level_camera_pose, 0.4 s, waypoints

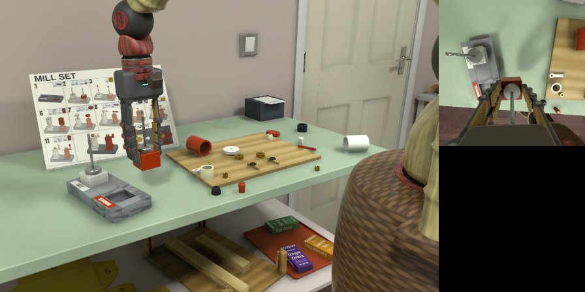R -172 282 790, 0 100 1, 79 -1 61, 47. Camera 1253, -1 33 94, 100 2 0
R457571447500600501579499561047

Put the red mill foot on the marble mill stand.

R447573431500600500572499569042
